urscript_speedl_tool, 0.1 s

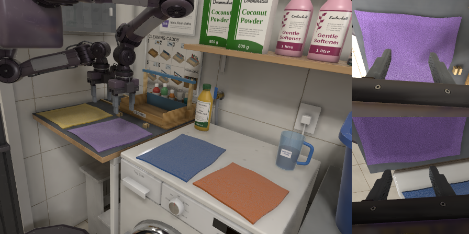R -180 328 930, 0 100 0, 70 0 71, 62. L -300 329 1052, 0 100 0, 70 0 71, 62. Base. Camera 1321, 3 35 94, 100 -8 0

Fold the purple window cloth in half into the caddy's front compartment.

speedl(in_tool([0.000, 0.000, 0.000, 0.00, 0.00, 0.00]), a=5) # right
rq_move(111) # right
speedl(in_tool([0.000, 0.000, 0.000, 0.00, 0.00, 0.00]), a=5) # left
rq_move(111) # left
set_base([0.004, 0.001, 0.17])
